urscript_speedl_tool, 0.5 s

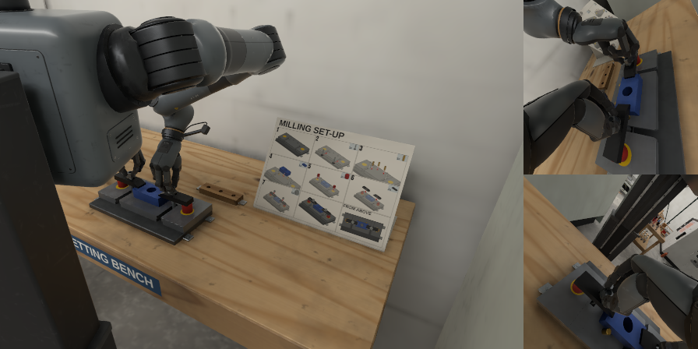R -257 526 861, 0 100 1, -33 1 -94, 11, tips 17 33 123, 25 63 124, 6 58 124, -13 40 60. L -408 526 945, 1 100 1, -99 1 -15, 10, tips 18 -32 123, 24 -57 124, 6 -60 124, -13 -40 59. Base. Camera 637, 1 49 87, 100 -2 0

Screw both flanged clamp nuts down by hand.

speedl(in_tool([-0.001, -0.001, 0.000, 0.00, -0.01, 0.68]), a=5) # right
rq_move(255) # right
set_thumb([0.000, 0.000, 0.000]) # right
set_index([0.000, 0.000, 0.000]) # right
set_middle([0.000, 0.000, 0.000]) # right
set_ring([0.000, 0.002, -0.004]) # right
speedl(in_tool([0.001, 0.001, 0.001, 0.00, 0.02, 1.44]), a=5) # left
rq_move(255) # left
set_thumb([0.000, -0.002, 0.000]) # left
set_index([0.000, 0.000, 0.000]) # left
set_middle([0.000, 0.001, 0.000]) # left
set_ring([0.000, -0.006, -0.005]) # left
set_base([0.000, 0.000, 0.000])
